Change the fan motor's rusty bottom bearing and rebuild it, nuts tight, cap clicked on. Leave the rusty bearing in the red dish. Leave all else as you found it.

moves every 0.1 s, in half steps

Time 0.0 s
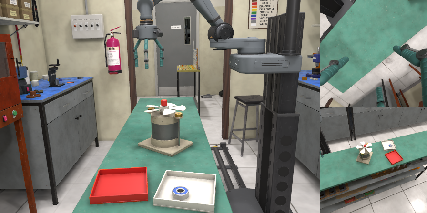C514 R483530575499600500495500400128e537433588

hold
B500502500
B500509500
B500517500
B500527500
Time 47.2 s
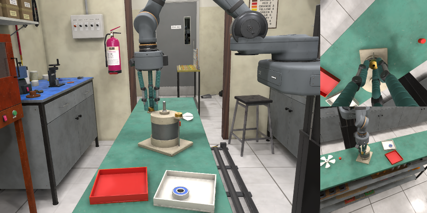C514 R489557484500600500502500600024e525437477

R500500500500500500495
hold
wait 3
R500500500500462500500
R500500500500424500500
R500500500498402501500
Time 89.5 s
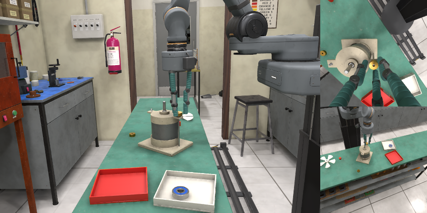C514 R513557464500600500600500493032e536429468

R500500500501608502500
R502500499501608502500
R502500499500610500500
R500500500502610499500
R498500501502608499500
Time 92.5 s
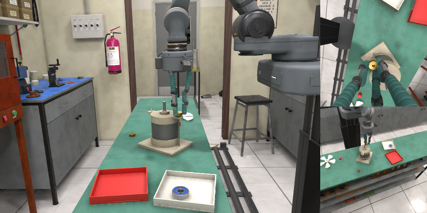C514 R513557464500600501454500411024e537429463

R502498499497390499500
R501498502499390498500
R501498502499388498500
R501498502499390498500
R501498502499388498500
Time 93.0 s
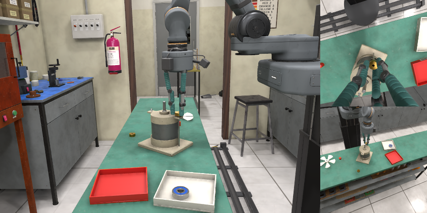C514 R513557464500600500552501414024e536429466

R501498502499390498500
R501498502499390498500
R501498502499390498500
R501498502499390498500
R499498503499390498500
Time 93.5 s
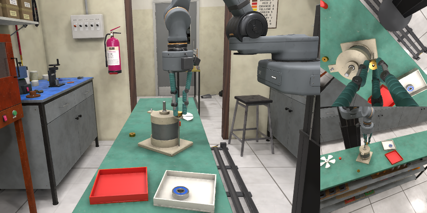C514 R513557464500600500600500500024e537429468

R499498503499390498500
R500500500500394500500
R500500500498410501500
R500500500498432501500
R500498500500462500500
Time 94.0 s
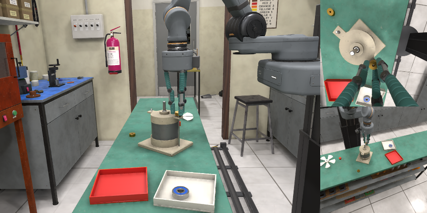C514 R513557464500600500564500577024e537430470

R500496500
R500496500
hold
hold
R497490499
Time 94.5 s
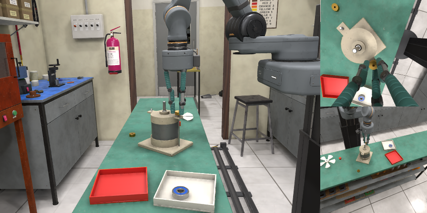C514 R513556464500600500560500580024e538429470

R491478497
R472474486500504500500
R448478474500508500500
R425486463500510500500
R413494456500512500500
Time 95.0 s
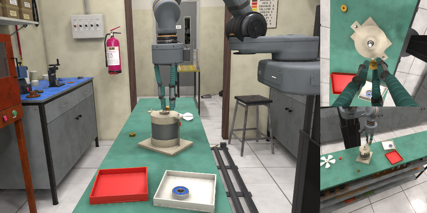C514 R503551459500600500564500577024e537430468

R408506454500514500500
R408520454501516502500
R413536458499516504500
R420552460499516504500
R433568468499514503500
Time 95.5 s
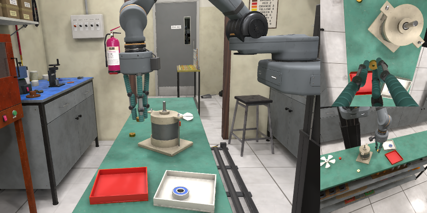C514 R480558447501600500574499567024e520443459

R446578475499514503500
R460588481499514504500
R472594486499516504500
R485592492499514503500
R491580497501512502500
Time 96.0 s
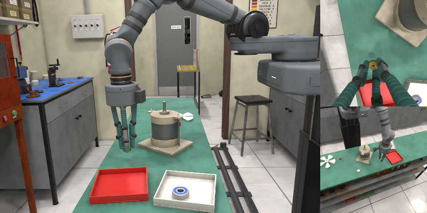C514 R470581442501600500582499557024e507463453

R496556499501510502500
R500532500499506503500
hold
R503506501
hold
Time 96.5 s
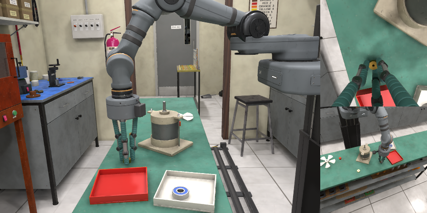C514 R470589442500600500585500553024e505469452

hold
R500504500500500500500
R498502501500500500512
hold
R500500500
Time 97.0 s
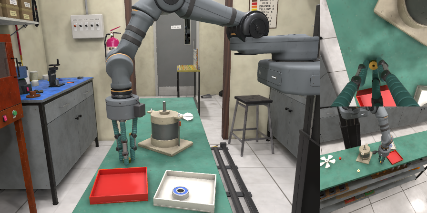C514 R470589442500600500585500553029e505469452

hold
R500498500
hold
hold
hold
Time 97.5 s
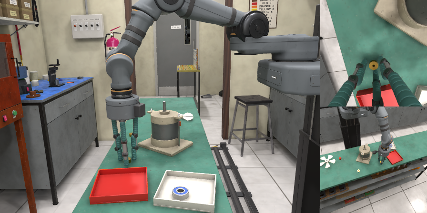C514 R469589442500600500585500553036e505469452

hold
R500482500
R500460500500502500514
R506432505500506500500
R511414509500512500500
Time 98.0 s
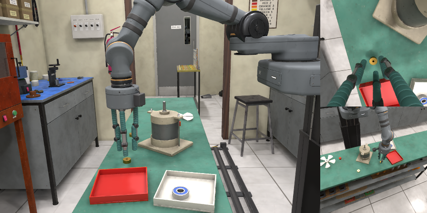C514 R470578443500600500586500550043e508462453

R518404517502522499500
R525406526501528497500
R534410535499530498500
R544416545499532498500
R552424553501532497500
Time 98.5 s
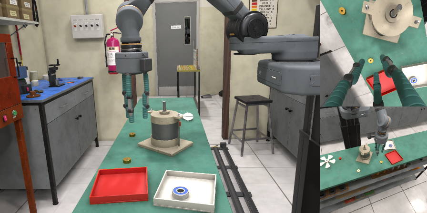C514 R479554452499600500597501526050e520442461

R558434559501532497500
R563446562501530497500e564446537
R567458567501530497500e564454537
R567472567501530497500e558464536
R564486564501530497500
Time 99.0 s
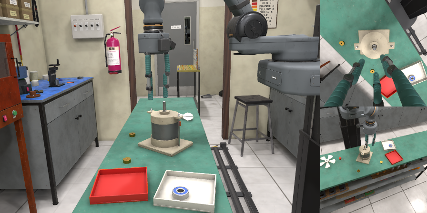C514 R496542468499600500600501499050e538429471

R549502548501522497500
R528514529501514497500
R510514512
hold
R500500500500500500500
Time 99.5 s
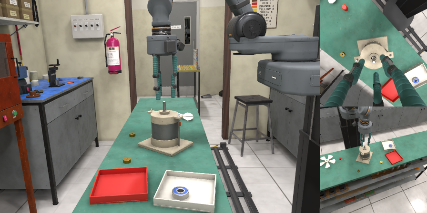C514 R501544474500600500599500490050e541427475

hold
hold
R500518500
R500538500
R500552500
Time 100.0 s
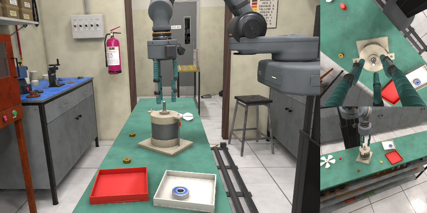C514 R501549474500600500599500490050e538428475

R500556500
R502546499
R502528499
R500512500
R500504500
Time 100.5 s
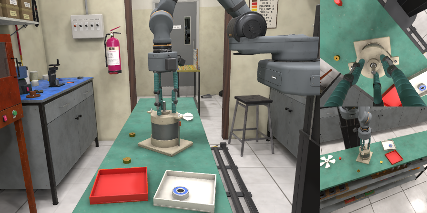C514 R501558474500600500599500490050e530433475

hold
R500500500500500500476
hold
hold
hold
hold
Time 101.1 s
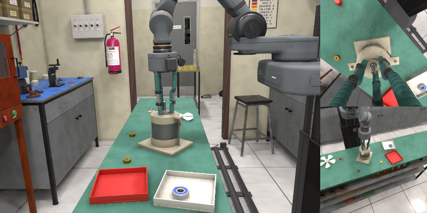C514 R501558474500600500599500490036e530433475

hold
hold
hold
hold
hold
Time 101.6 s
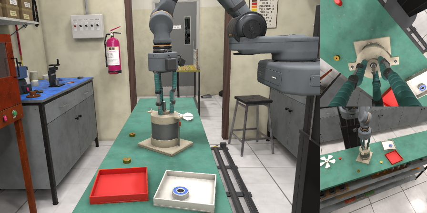C514 R501558474500600500599500490035e530433475

hold
hold
R500494500
R500486500
R500478500
R500474500
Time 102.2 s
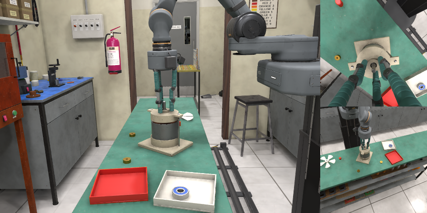C514 R501556474500600500599500490035e532432475

R500480500
hold
hold
hold
R502480499
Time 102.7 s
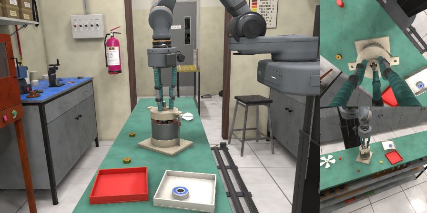C514 R501554474500600500599500490035e533431475

R502458499
R500436500
R499422503
R495430512
R492446528
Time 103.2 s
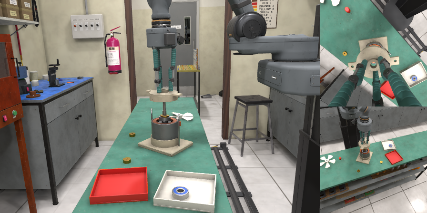C514 R500537475500600500599500490035e545425476

R486468557
R480484582
R476504598
R475518600
R476534596
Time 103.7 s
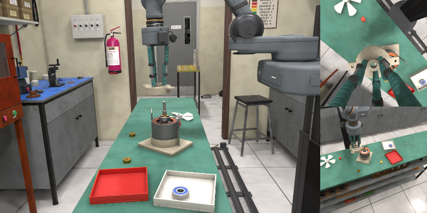C514 R495537498501600500599499490035e542427488

R478546589
R480560582
R482568575
R484578562
R486586550
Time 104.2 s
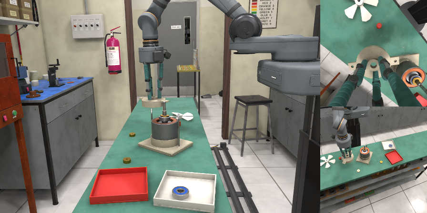C514 R490556518501600500599499490035e530438503

R491592537
R494596527
R497592516
R498580507
R498554501
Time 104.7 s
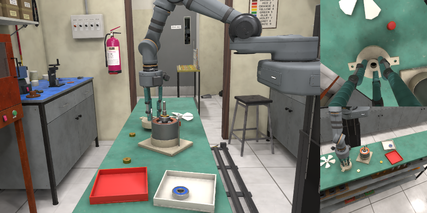C514 R489580524500600500599500490035e518455512

R501530497
R501510497
hold
hold
R499500498
R499500498500500500511
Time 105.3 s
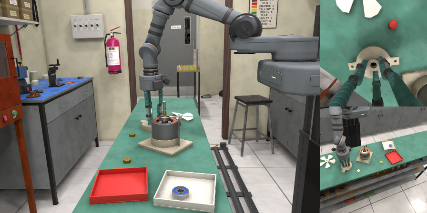C514 R489582524500600501599500490035e516458512

hold
hold
R500500500
hold
hold
R500482500
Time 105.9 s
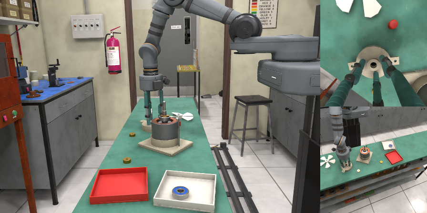C514 R489582524500600501599500490046e516458512

R499460498500500500482
R501436491
R507420481
R510414465
R514418450
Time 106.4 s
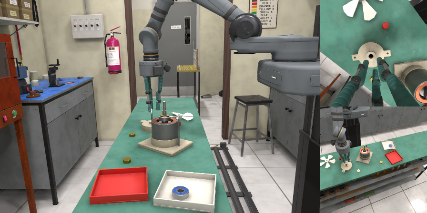C514 R490565520499600501599501490028e524445507

R515426434
R518432423
R522442416
R524452411
R524462404
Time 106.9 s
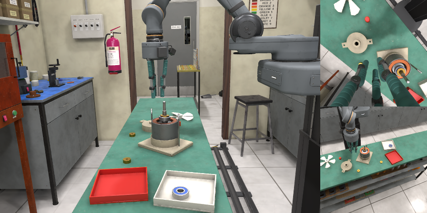C514 R495548500499600501599501490028e535431491

R523470405
R523478405
R522486411
R517498434
R510508459
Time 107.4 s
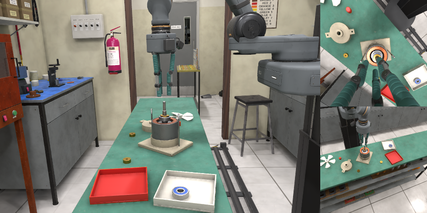C514 R500543476500600501599501490028e542427477

R505508482
hold
hold
R500514500
R499530498
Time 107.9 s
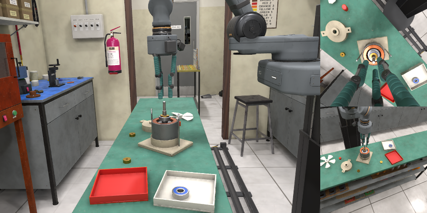C514 R501545474500600500599500490028e540427476

R499544498
R500548500
R500540500
R500526500
R500512500
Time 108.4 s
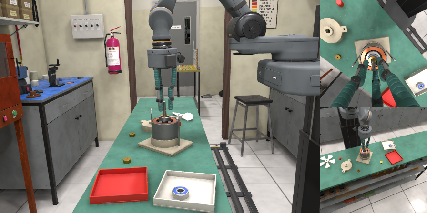C514 R501555474500600500599500490028e532432475

hold
hold
R500500500500500500472
hold
hold
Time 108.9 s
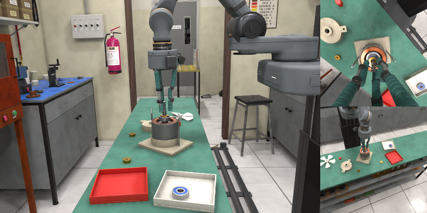C514 R501556474500600500599500490021e532432475

hold
hold
hold
hold
hold
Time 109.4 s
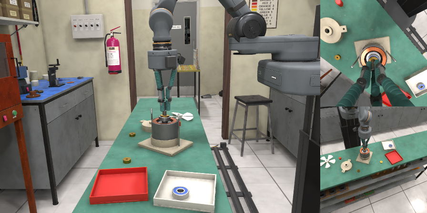C514 R501556474500600500599500490009e532432475

hold
hold
hold
hold
R500498500
R500494500
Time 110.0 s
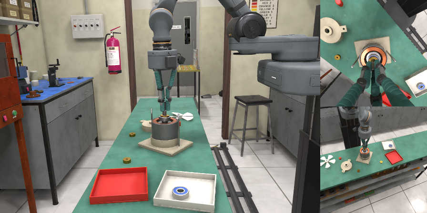C514 R501556474500600500599500490009e532432475

R500490500
R500486500
R500482500
R500476500
R500474500
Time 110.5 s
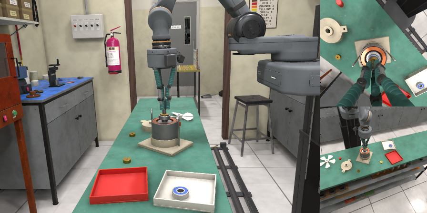C514 R501554474501600500599499490009e533431475

R502472499
R502460499
R502460499
R503474501
hold
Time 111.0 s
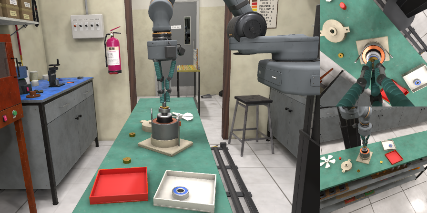C514 R501548474500600500599500490009e538428475

hold
hold
R502480499
R502464499
R500442500
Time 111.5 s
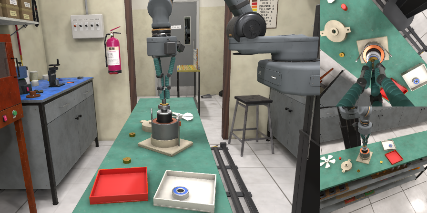C514 R501544474500600500599500490009e540427476

R500428500
R500418500
R502428499
R500444500
R500462500
